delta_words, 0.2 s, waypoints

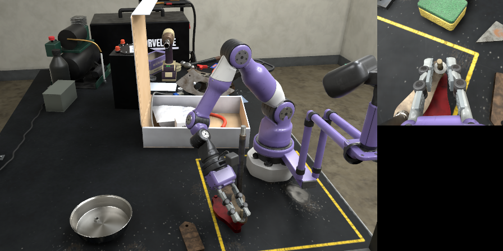R 122 599 658, 45 62 -65, -83 1 -56, 19. Camera 658, 0 48 88, 100 0 0

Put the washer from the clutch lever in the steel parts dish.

R right 0 close 4
